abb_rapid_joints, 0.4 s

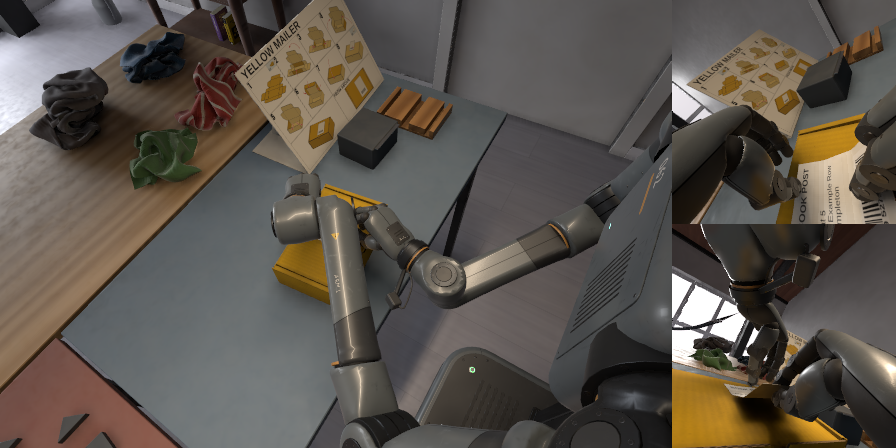R joints 0 16 -54 93 -83 -68 115, 506 -38 107, 80 -5 -60, 55 -36 75, 0, tips 17 40 123, 24 51 125, 6 44 69, -13 41 61. L joints 30 19 -40 93 36 -51 -3, 605 -46 101, 15 -17 -97, -61 76 -23, 26, tips 17 -25 124, 25 -68 125, 6 -68 125, -15 -69 121. Torso joints 731. Base. Camera 230 311 794, 37 -41 -83, -83 -55 -10
T_ROB_R: MoveAbsJ [-0.3,16.2,-54.2,93.2,-83.1,-68.1,115.2], vmax, fine, tool0;
T_ROB_R: g_MoveTo 0.0;
T_ROB_R: Set_thumb [16.7,39.7,123.2];
T_ROB_R: Set_index [23.8,51.1,124.7];
T_ROB_R: Set_middle [5.6,43.7,69.0];
T_ROB_R: Set_ring [-13.3,41.4,60.6];
T_ROB_L: MoveAbsJ [29.7,18.7,-40.2,93.2,36.0,-51.4,-2.9], vmax, fine, tool0;
T_ROB_L: g_MoveTo 25.9;
T_ROB_L: Set_thumb [17.1,-25.5,123.7];
T_ROB_L: Set_index [25.4,-67.9,124.9];
T_ROB_L: Set_middle [5.6,-67.9,124.5];
T_ROB_L: Set_ring [-14.5,-68.6,121.2];
Set_torso [730.8];
Set_base [0.0,0.0,0.0];

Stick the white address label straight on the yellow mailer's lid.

T_ROB_R: MoveAbsJ [-0.2,16.2,-54.1,93.0,-82.9,-68.0,115.3], vmax, fine, tool0;
T_ROB_R: Set_thumb [17.8,43.3,122.1];
T_ROB_R: Set_index [23.9,47.6,123.5];
T_ROB_R: Set_middle [5.6,43.7,69.1];
T_ROB_R: Set_ring [-13.2,41.4,60.5];
T_ROB_L: MoveAbsJ [29.1,18.3,-40.9,91.4,35.6,-49.3,-3.7], vmax, fine, tool0;
T_ROB_L: g_MoveTo 26.1;
T_ROB_L: Set_thumb [17.2,-25.3,123.7];
T_ROB_L: Set_index [25.3,-68.1,124.9];
T_ROB_L: Set_middle [5.6,-68.1,125.1];
T_ROB_L: Set_ring [-15.1,-69.3,121.3];
